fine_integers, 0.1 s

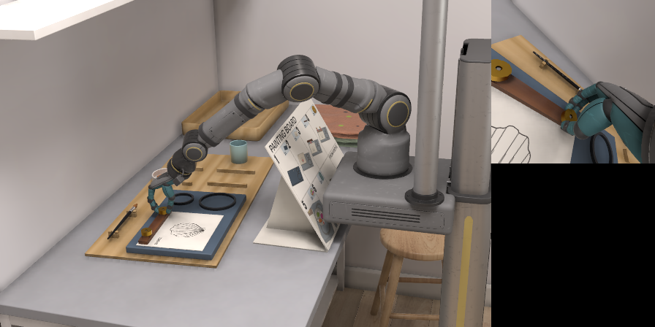R 600 187 54, 0 0 -100, 99 -13 0, 17, tips 11 25 104, 20 53 104, 6 57 104. Base. Camera -178 1725 885, 31 -87 -38, -95 -32 -4
60022,18706,5436,-23534,-20750,8,1746,1057,2488,10366,1972,5312,10445,558,5676,10446,0,0,0

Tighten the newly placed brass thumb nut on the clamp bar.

60100,18512,5578,-26111,-17540,75,247,1858,4883,9470,1773,4295,10101,464,4346,9924,-2,-10,-2
